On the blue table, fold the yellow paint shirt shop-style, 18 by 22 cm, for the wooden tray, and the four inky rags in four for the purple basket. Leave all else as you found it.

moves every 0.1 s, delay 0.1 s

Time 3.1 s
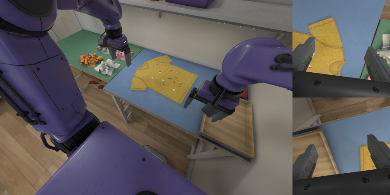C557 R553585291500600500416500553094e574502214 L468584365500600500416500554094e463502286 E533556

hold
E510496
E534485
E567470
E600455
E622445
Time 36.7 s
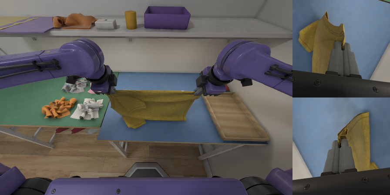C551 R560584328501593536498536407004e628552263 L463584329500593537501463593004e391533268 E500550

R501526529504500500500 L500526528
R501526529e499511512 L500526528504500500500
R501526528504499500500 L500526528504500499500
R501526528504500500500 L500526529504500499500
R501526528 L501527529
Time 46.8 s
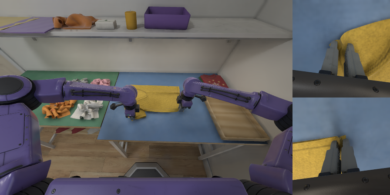C550 R559638339500600500497500400007e619566283 L482638324500600500503500600008e408553297 E500550

R500504500500500500495 L499504500500500500492
L499503500500500500495
hold
L500504500
hold
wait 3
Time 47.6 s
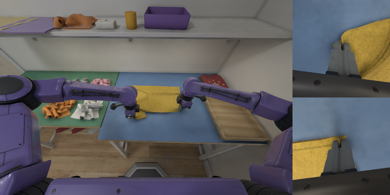C550 R559638339500600501497501400004e619566283 L482638324500600500502500600004e408553297 E500550

hold
R500502500 L499498501
R500500500499500501500 L499491502
R500496501 L499482504
R500493501 L500474507
R501490502499500500500 L500469509
R500489502 L501469512e501489496
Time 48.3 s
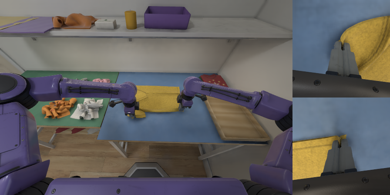C551 R559636339500600500497500400004e619565283 L481631325500600500503500600004e408549295 E500550

R500490504 L501470515e503491498
R500491505 L501472518e504493499
R500492507 L501474521
R501492507 L501476523
R500493508 L501479526
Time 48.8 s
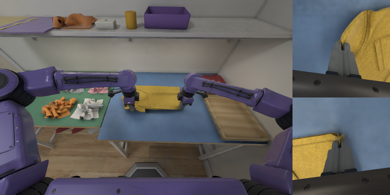C551 R559633341500600499498499400004e618563283 L482620333500600500502500600004e409546294 E500550

R500494509 L501482528
R500495511 L501486530
R501496511 L501489532500500500500
R501496512 L501492532e515506509
R500497512 L501495533e516508510
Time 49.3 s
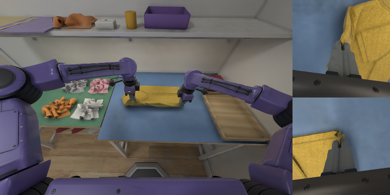C551 R560631345500600499498499400004e616562285 L482614345500600499503501600004e415545297 E500550

R500499512 L501499533e516510511
R500501511 L501503533e518510511
R501502511 L501507532e518513511
R501503510 L501511531
R501504510 L501514530
